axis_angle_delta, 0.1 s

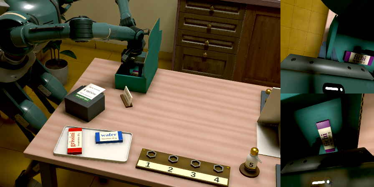R 511 -40 21, 0 0 -100, -100 8 0, 45. L 540 80 25, 43 -3 -90, -7 -100 0, 9. Base. Camera 781 -1567 977, -13 82 -56, 98 18 4

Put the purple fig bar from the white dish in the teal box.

right position: 0.0 -0.3 5.0; rotation: 0.56 -0.21 0.81 0.1
left position: 0.0 0.0 -0.4; rotation: 0.02 -1.00 0.07 1.2; gripper: 0.0
base: 0.0 0.0 0.0
